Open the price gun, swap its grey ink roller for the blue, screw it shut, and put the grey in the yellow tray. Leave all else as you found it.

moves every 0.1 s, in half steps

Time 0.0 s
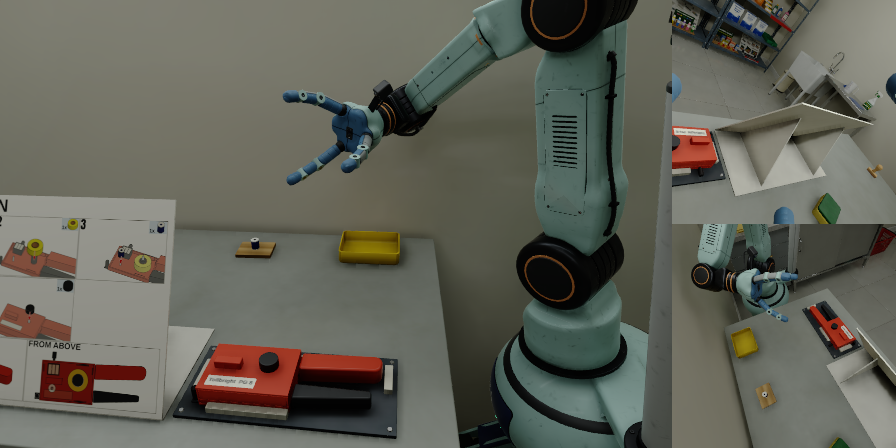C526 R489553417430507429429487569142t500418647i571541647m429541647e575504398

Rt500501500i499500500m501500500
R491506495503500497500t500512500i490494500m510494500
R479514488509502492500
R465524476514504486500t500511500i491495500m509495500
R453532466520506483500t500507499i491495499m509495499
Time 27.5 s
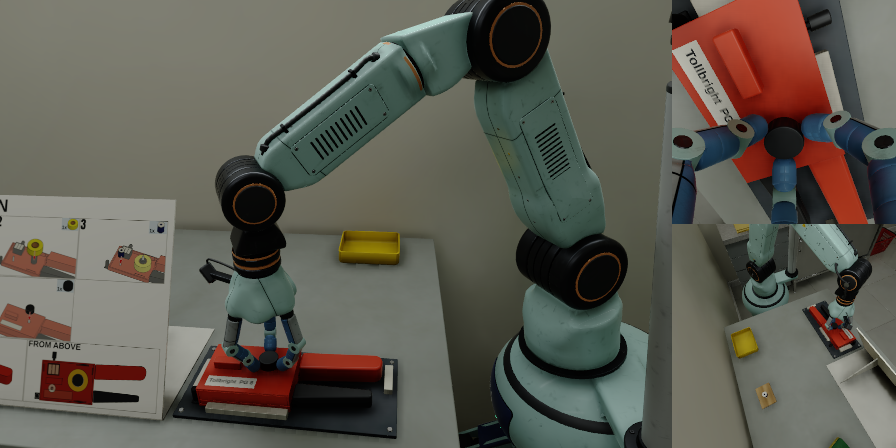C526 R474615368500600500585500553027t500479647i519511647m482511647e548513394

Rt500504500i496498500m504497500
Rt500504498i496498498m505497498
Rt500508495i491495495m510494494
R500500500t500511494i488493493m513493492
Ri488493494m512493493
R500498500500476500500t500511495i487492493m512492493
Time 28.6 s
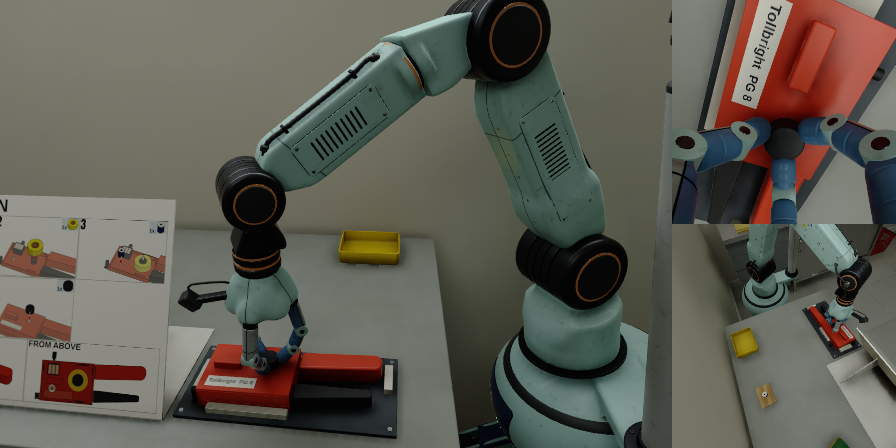C526 R474615368500600500517500599021t500481646i517510645m484509646e548513394

R500498500500392500500
R500498500500394500500
R500498500500394500500
R500498500500392500500
R500500500502392501500
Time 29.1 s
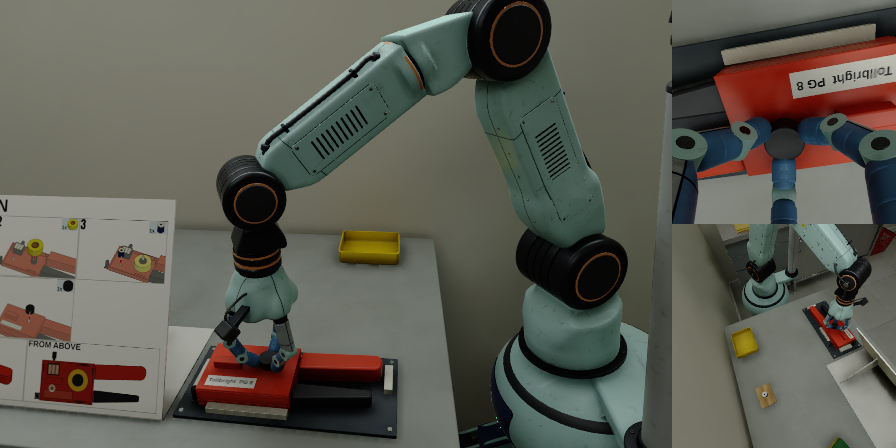C526 R474615368500600499425500566021t500481646i517510645m484509646e548513394

R500500500503394500500
R500498500501392498500i487490493
R500498500501394498500
R500498500500394500500
R500500500500394500500
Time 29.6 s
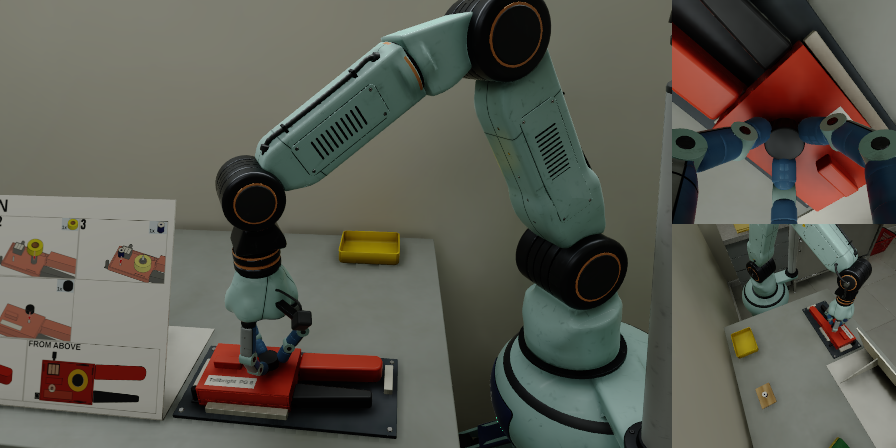C526 R474615368500600500404500471021t500481646i517510646m484509646e548513394

R500500500500392500500
R500500500501394498500
R500498500503394500500
R501500498500394500500
R501500498500392500500
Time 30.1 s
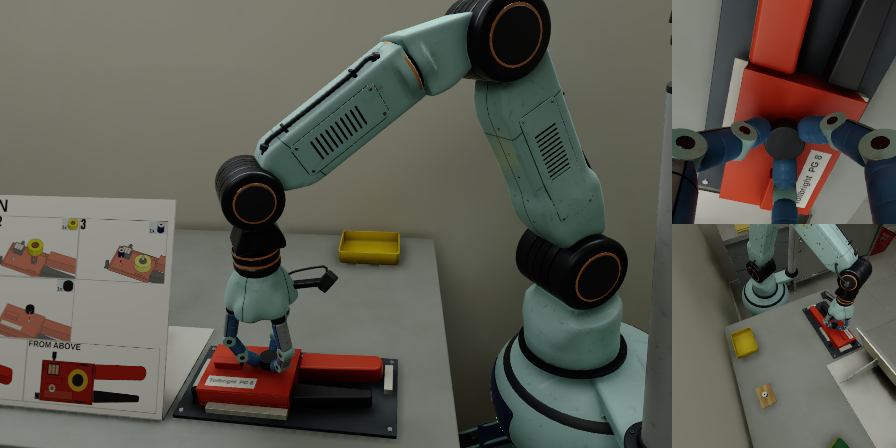C526 R474615368500600500475500403021t500481646i517510646m485509645e548513394

R500500500500392500500
R500500500500394500500
R500500500502394501500
R500498500502416501500i486490492m513493493
R500496500501460498500
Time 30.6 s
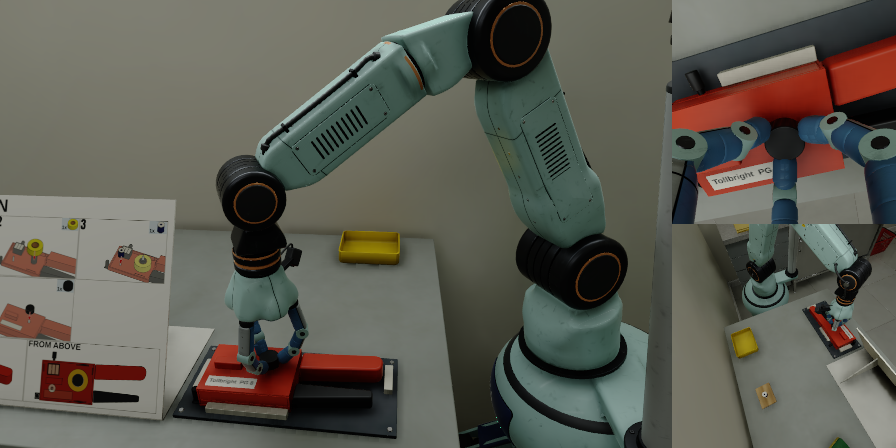C526 R474615368500600500564500423021t500481646i517510646m485509645e548513394

R500494500
R500494500
R500494500
hold
hold
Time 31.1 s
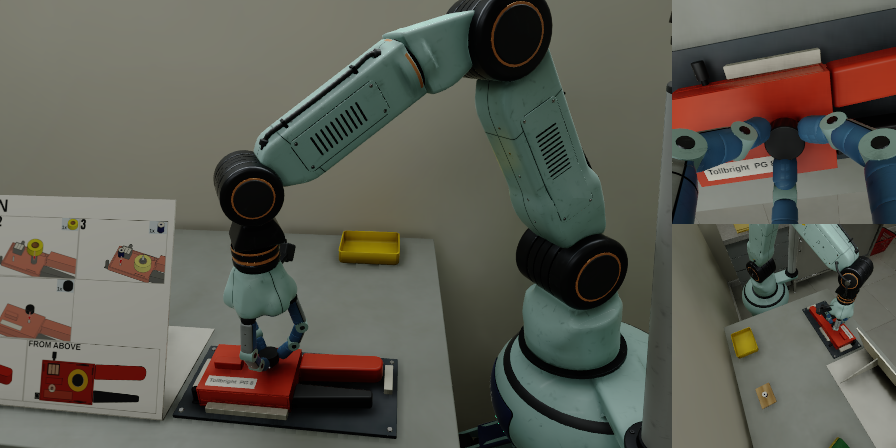C526 R474613368501600500567500426021t500481646i517509646m485510645e548513394

hold
R500486500
R500474500500508500500
R500482500500542500500
R500494500499578502500m512492494
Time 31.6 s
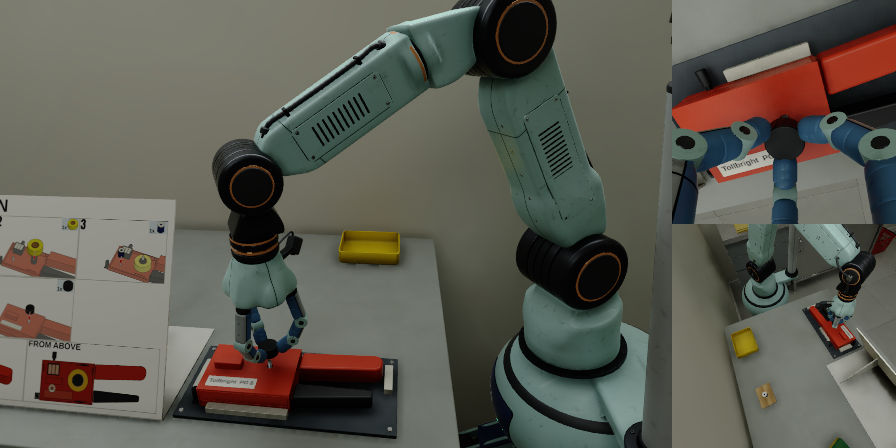C526 R474610368500600500549500413021t500481646i517509646m485510645e550512394

R500500500499596502500
R500500500500598500500
R500500500500600500500
R500500500500600500500
R500500500498598499500
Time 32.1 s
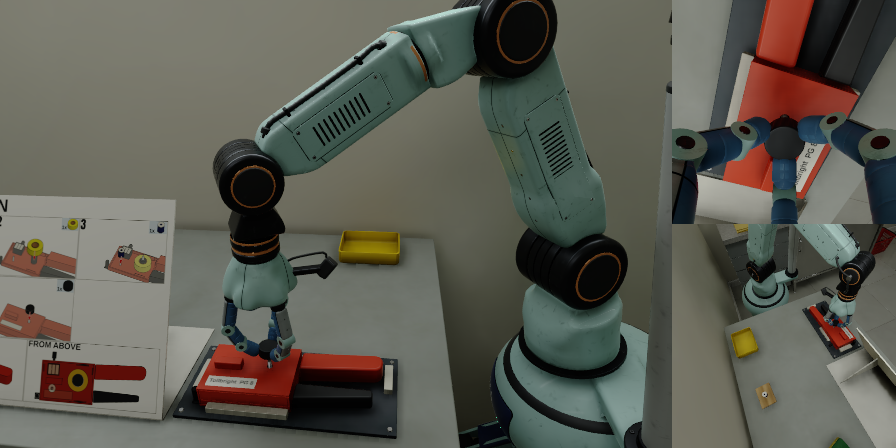C526 R474610368500600500459500409021t500481646i517509646m485509646e550512394

R500500500497598500500
R500500500499600502500
R502498501500594500500
R511500509500564500500
R526500519500534500500
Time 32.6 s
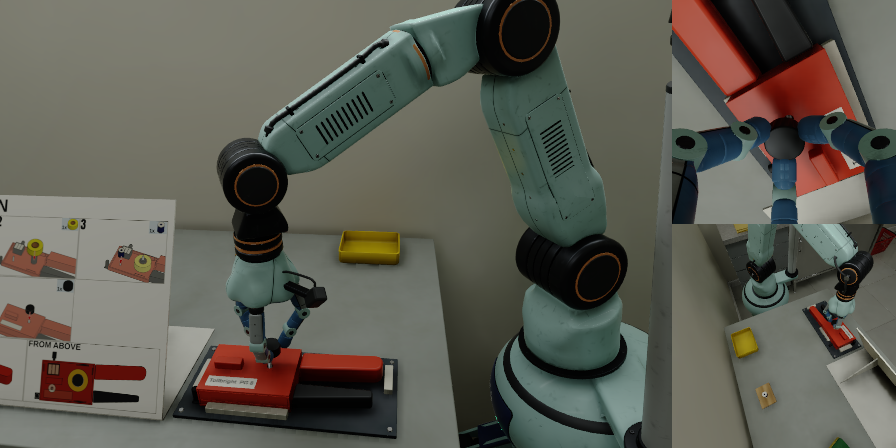C526 R475610369500600500408500460021t500481646i517509646m485509646e551511395

R540500530500524500500
R549500538500528500500
R555500540500530500500
R556500542500530500500
R558500543500532500500
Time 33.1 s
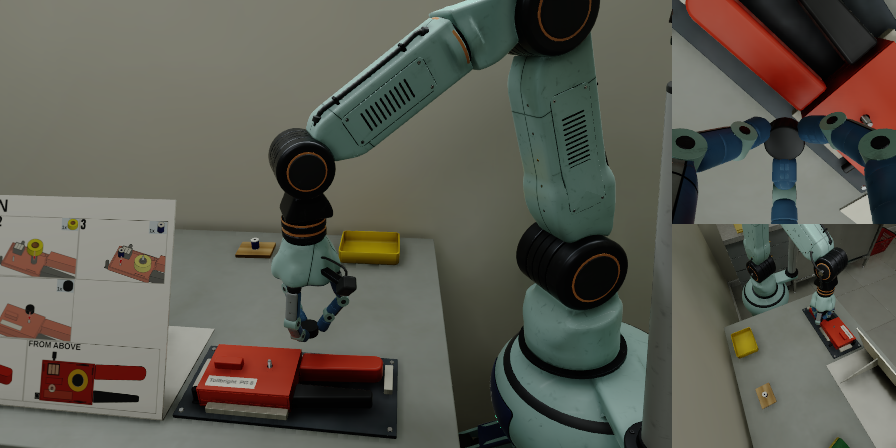C526 R490610380499600500401499489021t500481646i517509646m485509646e564506400

R559498544500534497500
R558498543500532497500
R556500542501532498500
R546506536501532498500
R538512529500532500500
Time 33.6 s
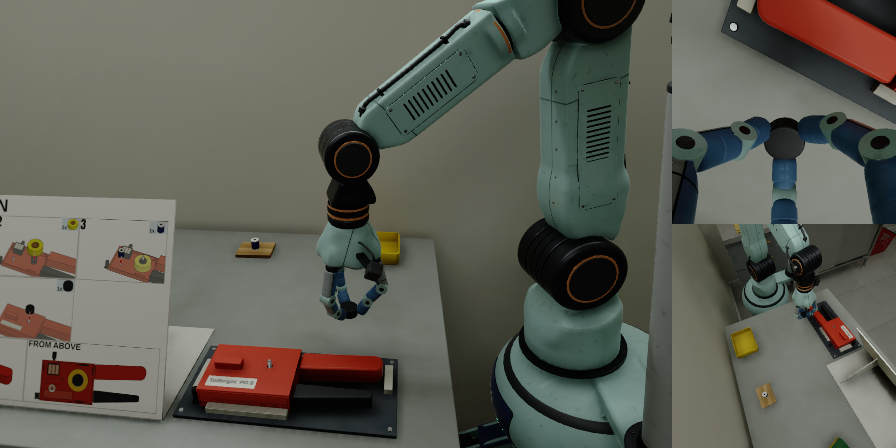C526 R504610391500600499402500520021t500481646i517509646m485509646e578503403

R527530520500530500500
R518548513501528498500
R509554508501526498500
R503548503500522500500
R500540500500512500500
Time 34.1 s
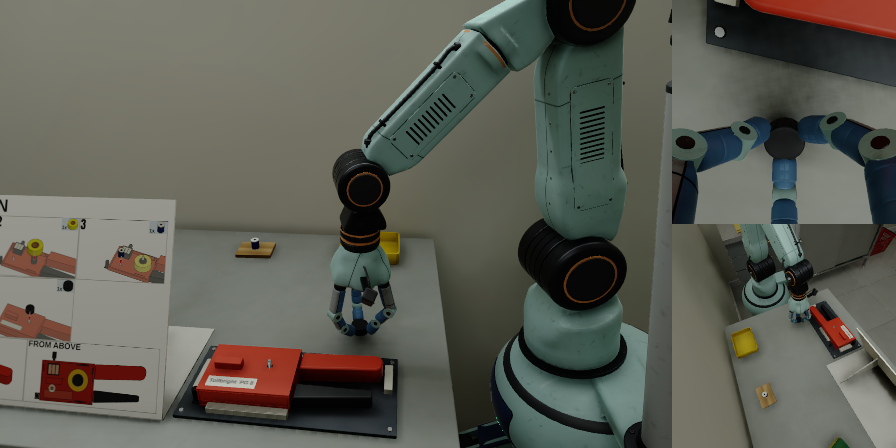C526 R508623394500600500410500543021t500481646i517509646m485509646e575504402

R500530500500504500500
hold
R500504500
hold
hold
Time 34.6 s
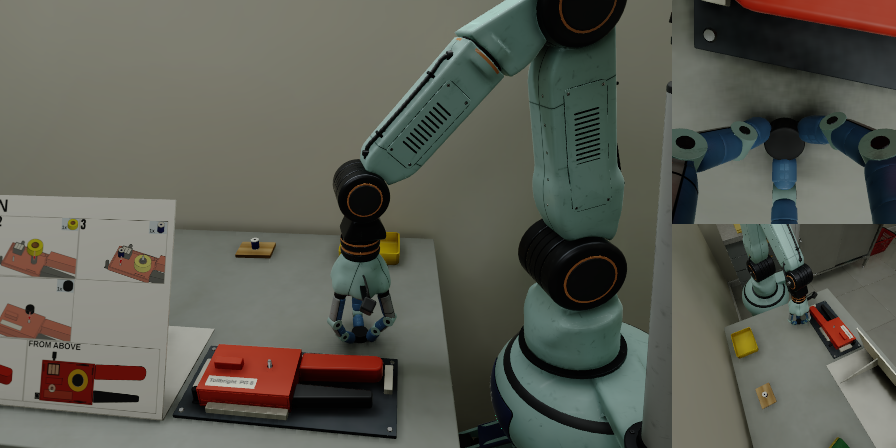C526 R508625394500600500410500544021t500481646i517509646m485509646e572504402

Rt500509496i489492494m509494496
Rt500503499i496497498m503498499
Rt500499500i501501500m499500500
Rt500497500i503501500m498502500
Rt500496500i504502500m497502500
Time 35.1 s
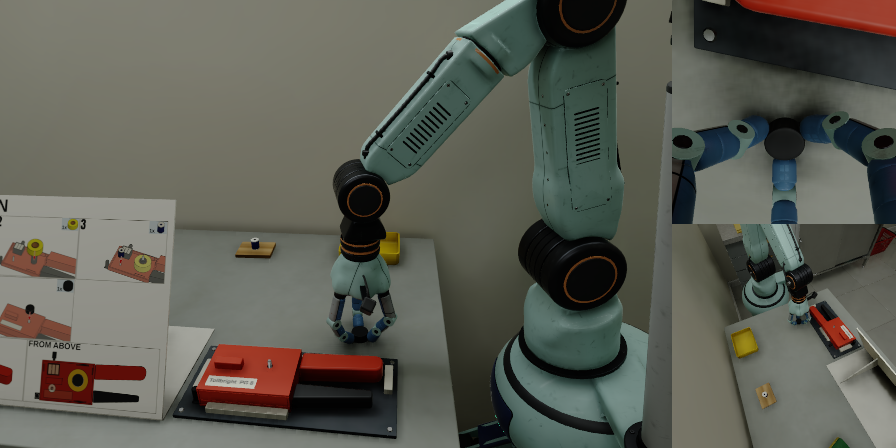C526 R508625394500600500410500544026t500479646i519511646m483510646e572504402

hold
Rt500497500i501501500m497501500
hold
Rt500498500
Rt500499500
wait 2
R500486500t500499500i502501500m498501500
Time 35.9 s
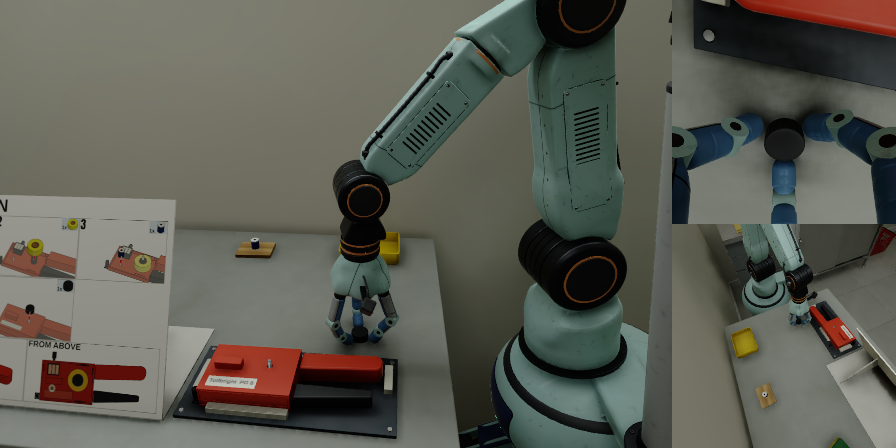C526 R508625394500600500410500544032t500475646i521512646m480512646e572504402

R500468500t500498500
R500452500m498501500
R497442497i501501501
R488444493500504500500
R478456489500510500500
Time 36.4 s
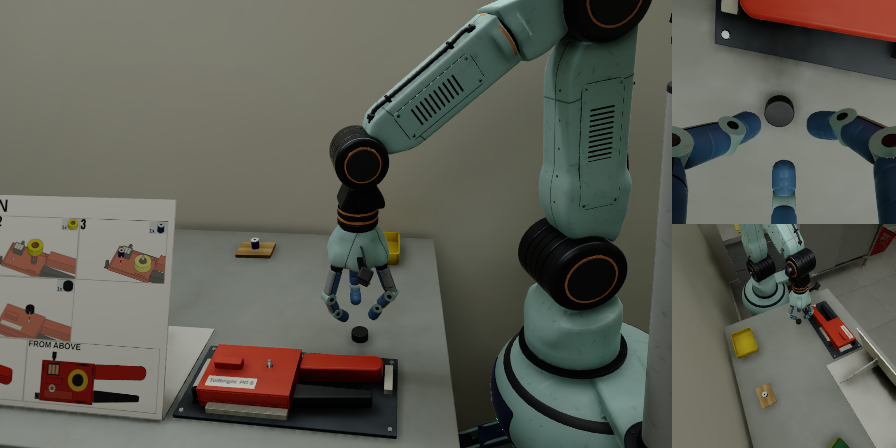C526 R506612393500600500411500546037t500473646i523513647m478513646e580503403

R472472487500520500500m499501500
R470488486500530500500
R463498482500534500500
R458500478500534500500
R454500477500534500500
